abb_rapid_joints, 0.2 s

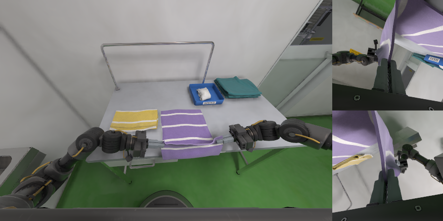R joints 56 74 -82 114 -27 43 57, 382 -247 924, -8 95 -29, -97 -1 23, 3. L joints 22 35 -35 131 -54 -6 69, 362 22 924, 7 -95 -29, 96 15 -23, 3. Torso joints 707. Base. Head 0 47. Camera 129 0 1403, 68 0 -73, 0 -100 0
T_ROB_R: MoveAbsJ [56.5,73.9,-82.3,113.7,-27.1,43.3,57.1], vmax, fine, tool0;
T_ROB_R: g_MoveTo 3.1;
T_ROB_L: MoveAbsJ [22.0,34.6,-34.8,130.7,-54.2,-6.3,69.3], vmax, fine, tool0;
T_ROB_L: g_MoveTo 3.1;
Set_torso [707.4];
Set_base [0.0,0.0,0.0];
Set_head [-0.1,47.1];

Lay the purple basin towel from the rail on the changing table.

T_ROB_R: MoveAbsJ [57.3,71.7,-81.7,111.4,-29.9,41.7,65.0], vmax, fine, tool0;
T_ROB_R: g_MoveTo 0.0;
T_ROB_L: MoveAbsJ [23.8,34.0,-35.6,127.9,-55.5,-6.8,77.0], vmax, fine, tool0;
T_ROB_L: g_MoveTo 4.5;
Set_base [-0.1,0.0,0.0];
Set_head [-0.2,47.1];
